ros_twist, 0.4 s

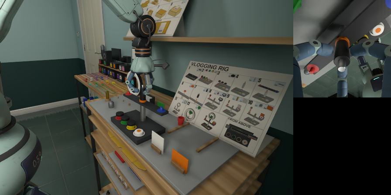R 462 78 982, 0 1 -100, -82 -57 -1, 31, tips 0 -24 132, 20 12 132, -20 12 131. Base. Camera 281 -512 1195, 30 89 -35, 95 -32 1

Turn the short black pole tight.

twist: {linear: {x: 0.000, y: 0.001, z: 0.001}, angular: {x: 0.00, y: -0.03, z: 2.00}}
gripper: {position: 0.034}
thumb: {thumb_x: 0.000, thumb_y: 0.000, thumb_z: 0.000}
index: {index_x: -0.001, index_y: 0.000, index_z: 0.003}
middle: {middle_x: 0.000, middle_y: 0.000, middle_z: 0.000}
cmd_vel: {linear: {x: 0.000, y: 0.000}, angular: {z: 0.000}}
